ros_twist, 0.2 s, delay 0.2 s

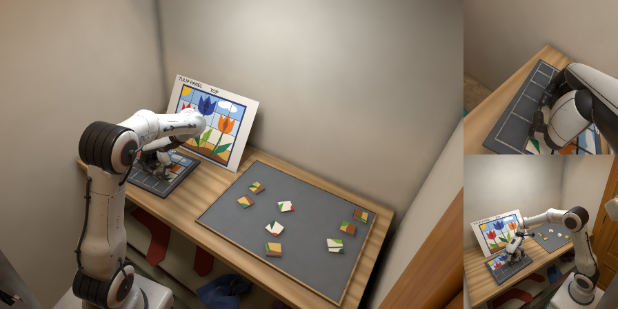R 509 159 26, -18 2 -98, 6 100 0, 3, tips 27 49 154, 26 84 156, 9 62 105, -14 57 94, -31 56 85. Base. Camera -213 -435 858, 73 28 -62, 39 -92 4

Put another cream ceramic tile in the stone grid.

twist: {linear: {x: 0.004, y: -0.001, z: 0.003}, angular: {x: 0.00, y: 0.00, z: 0.00}}
gripper: {position: 0.004}
thumb: {thumb_x: -0.008, thumb_y: -0.001, thumb_z: 0.000}
index: {index_x: -0.005, index_y: 0.005, index_z: 0.002}
middle: {middle_x: 0.000, middle_y: 0.000, middle_z: 0.000}
ring: {ring_x: 0.000, ring_y: 0.000, ring_z: 0.000}
little: {little_x: 0.000, little_y: 0.000, little_z: 0.000}
cmd_vel: {linear: {x: 0.000, y: 0.000}, angular: {z: 0.00}}
